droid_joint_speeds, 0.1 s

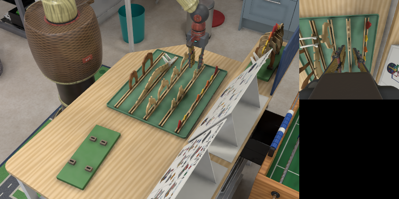R joints -28 44 25 66 0 45 -79, 657 327 107, 0 0 -100, 96 28 0, 26. Torso joints 294. Base. Camera 1472 -710 1171, -53 47 -71, 69 72 -3

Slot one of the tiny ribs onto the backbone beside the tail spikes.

[-0.01, 0.05, -0.02, -0.04, -0.05, 0.07, 0.03, 0.80, 0.000, 0.000, 0.000, 0.00]
